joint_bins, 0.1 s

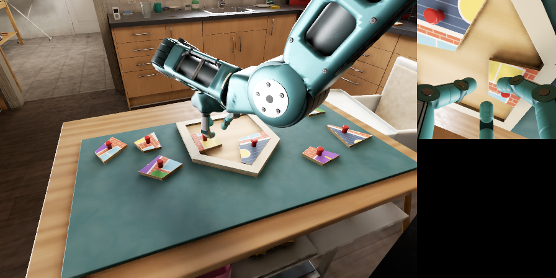R joints -19 21 74 -48 -112 -56, 498 23 75, 22 -22 -95, 37 92 -12, 30, tips 0 -23 153, 21 12 152, -19 11 152. Torso joints 830. Base. Camera -10 289 436, 74 -35 -58, -44 -90 -1

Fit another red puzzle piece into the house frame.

141 111 154 134 133 120 51 128 128 128 128 128 128 128 128 128 128 128 128 128
